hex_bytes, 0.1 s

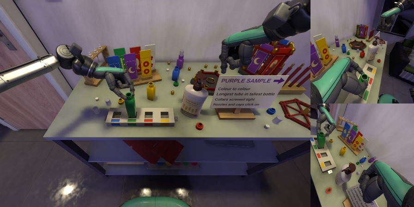R 221 226 340, 1 100 -1, -49 2 87, 0, tips 21 44 80, 17 48 125, 6 43 74, -10 40 66, -22 39 60. L -100 327 332, 48 71 -51, -73 1 -68, 8, tips 16 -30 124, 16 -62 126, 7 -45 63, -10 -43 56, -22 -42 51. Base. Head 0 40. Camera 1277, 0 75 66, 100 0 0

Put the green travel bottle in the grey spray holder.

800800800800800800FFF8008008008008008008008008008008008008008008007F07FA809800800800FFF800800800800800800800800800800800800800800800800800800800800
